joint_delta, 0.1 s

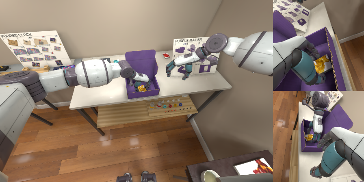R joints 98 72 -95 110 107 -50 -36, 600 -298 1041, -2 0 -100, 42 91 0, 74, tips 22 11 154, 30 105 155, 6 105 154. L joints 82 30 -92 96 71 -42 -3, 643 -84 876, 0 0 -100, -35 94 0, 59, tips 21 -20 153, 29 -99 154, 6 -100 154. Torso joints 540. Base. Head -4 53. Camera 139 -5 1511, 60 -4 -80, -7 -100 0

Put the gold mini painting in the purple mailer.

R499500499500500501500500t500500500i500500500m500500500 L523512511545454467608507t499507501i500498500m500499501 T501 B500500500
